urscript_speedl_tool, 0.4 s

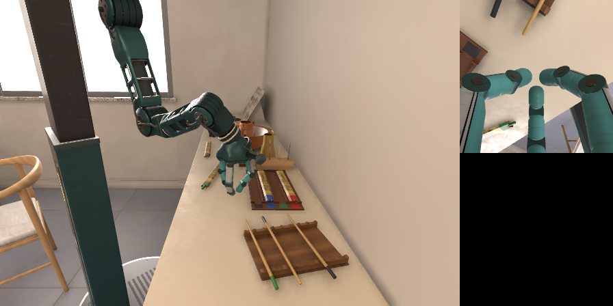R 14 339 614, 0 100 1, -97 0 -25, 12, tips 0 -15 150, 11 7 150, -12 7 150. Base. Camera 460, 0 35 94, 100 -1 0

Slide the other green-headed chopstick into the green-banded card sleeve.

speedl(in_tool([0.246, -0.049, -0.013, -0.01, 0.01, 0.05]), a=5)
rq_move(220)
set_thumb([0.000, -0.019, 0.009])
set_index([0.027, 0.015, 0.015])
set_middle([-0.023, 0.011, 0.012])
set_base([0.000, 0.000, 0.000])
